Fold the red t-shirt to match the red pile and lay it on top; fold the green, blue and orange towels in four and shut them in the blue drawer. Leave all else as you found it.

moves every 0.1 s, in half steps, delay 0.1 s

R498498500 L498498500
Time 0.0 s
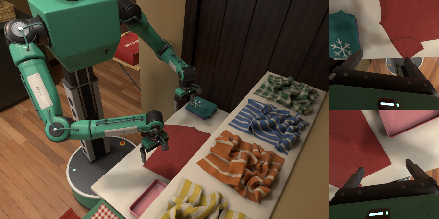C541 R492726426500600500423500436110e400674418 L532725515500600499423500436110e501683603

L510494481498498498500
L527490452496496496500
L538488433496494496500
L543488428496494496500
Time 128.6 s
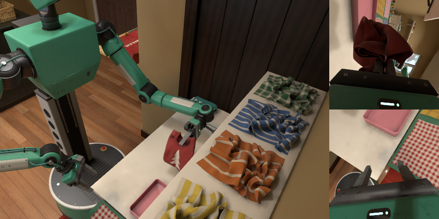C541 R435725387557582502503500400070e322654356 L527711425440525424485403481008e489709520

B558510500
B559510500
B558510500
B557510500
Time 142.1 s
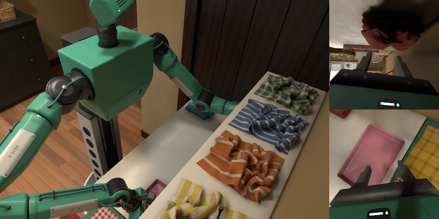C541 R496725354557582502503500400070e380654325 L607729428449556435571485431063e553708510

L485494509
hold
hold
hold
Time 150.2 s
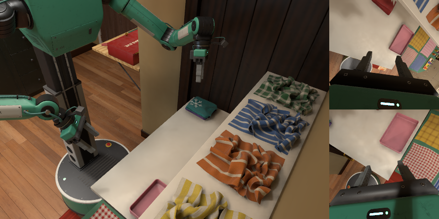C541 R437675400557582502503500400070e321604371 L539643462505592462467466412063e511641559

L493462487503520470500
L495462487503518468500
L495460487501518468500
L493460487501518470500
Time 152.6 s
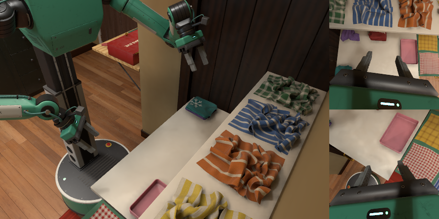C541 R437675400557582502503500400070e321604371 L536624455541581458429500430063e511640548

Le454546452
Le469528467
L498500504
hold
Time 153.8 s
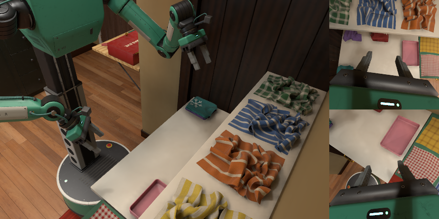C541 R448675398558582504507500400070e339604362 L544623457544581460432500426063e511646543

B547500538
B550500540
B550500541
B547499539
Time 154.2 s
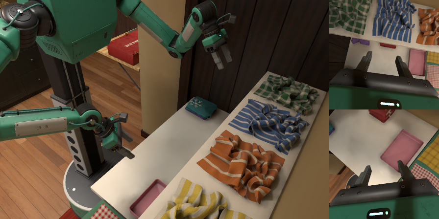C541 R480676394556582511519501402070e375604345 L569624464548581466441500419063e525646546

B542499534
B535500528
B525500521
B514499513
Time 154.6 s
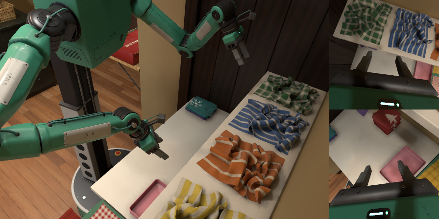C541 R506676394555582517528501404070e402604336 L588624472551581471450500414063e534646549

hold
hold
hold
hold
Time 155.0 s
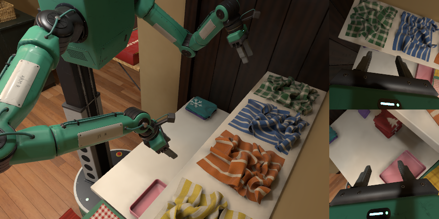C541 R508675395555582517530500405070e405604335 L588623474551581471451500413063e535646550

hold
hold
hold
hold
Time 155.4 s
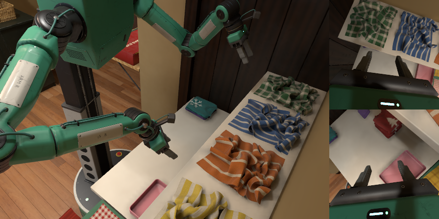C541 R510676394555582518530501405070e405604335 L590624474551581471451500413063e535646549

hold
hold
R528478527500502500461 L513504511500496502469
R555458551500504500500 L528510521500492502500
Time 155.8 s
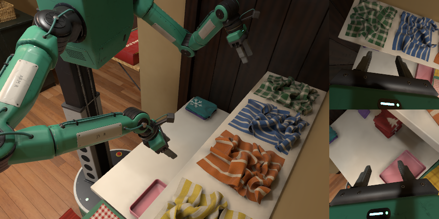C541 R509675395555582517529500404068e408605335 L589624474551581471451500413063e535646550

R566450562500506500500 L534512525502490502500
R564452562 L532512527502490504500
R561450560498504500500 L528508525500490504500
R559450560498506500500e600510523 L526508523500488502500
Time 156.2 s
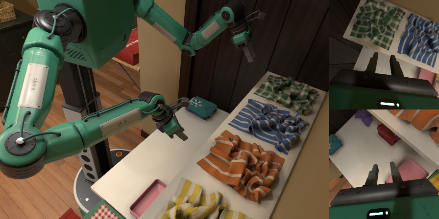C541 R524665408555582516526501404031e427611338 L597627479551583476458500409032e536645551

R561450560500506500500e600506527 L526508523502488502500
R561452558500504500500e596502531 L528510523502490502500
R561452558500504498500e593500537 L530510523502490502500
R563452558500506498500e593496541 L530510525502490502500
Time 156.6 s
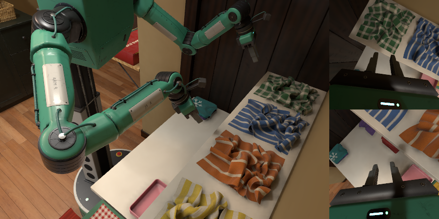C541 R538654420556582513522500403031e448611345 L603629483551584481466500406032e536644552

R561450558500506500500 L528510523500490502500
R559450560500504500500 L528508523500490502500
R559452558500504500500 L528508523502490502500
R561456558500506498500 L526510521502490502500
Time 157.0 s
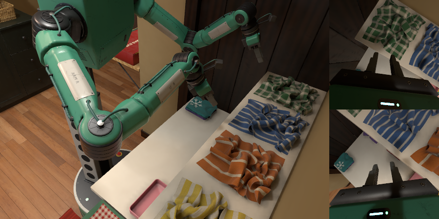C541 R553644433556582511519500402031e468609355 L611632488550585486473500404032e537643553

R565476552500506498500 L529514517500490504500
R570498547498504500500 L529518515500490504500
R572508543500504500500e559496560 L529520513502490504500
R570508543500506498500 L529520513501490506500
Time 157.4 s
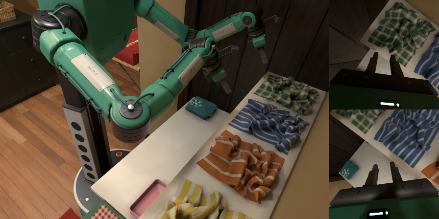C541 R568641444556582508515500401031e483607369 L618636492549587490481500402032e539641552

R570508543500506498500 L529520513499490506500
R570510545500506498500 L529520515500490504500
R570510543500506498500 L529520515502490504500
R570508543500504498500 L529520515502490504500
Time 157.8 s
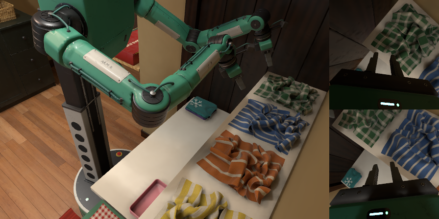C541 R585643454557582506510500400031e493608384 L625641495545589494488499401032e540639551

R572508543500504498500e543490578 L529518513502490504500
R571512541500506498500 L529520511500490504500
R557524531 L525528508500494504500
R546538520 L522538506
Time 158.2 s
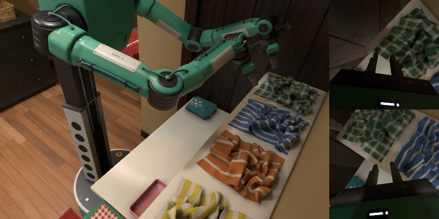C541 R601646463557582503506500400031e501606400 L633647498542591498496500400032e542637549

R541542514 L518542504
R537538511 L514538501500500502500
R522526506 L508522501
hold
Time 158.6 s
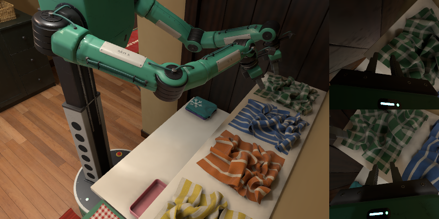C541 R611655467557582503506500400031e504609410 L637656499540592498496500400032e541638548

L496496500
hold
hold
hold
